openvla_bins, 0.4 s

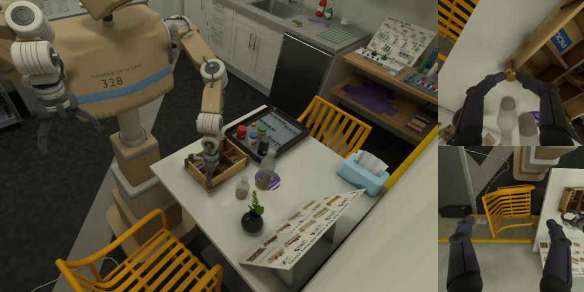R -399 -22 739, -6 69 72, 77 -43 48, 126, tips 0 -74 146, 0 74 147. L -40 139 1138, -6 70 72, 6 -71 70, 16, tips 0 16 145, 0 -16 146. Base. Camera 1947, 6 -69 -72

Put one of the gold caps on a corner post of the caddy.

128 128 128 128 128 128 255 128 128 128 128 128 128 132 112 116 128 130 131 51 128 148 135 128 99 141 128 128 128
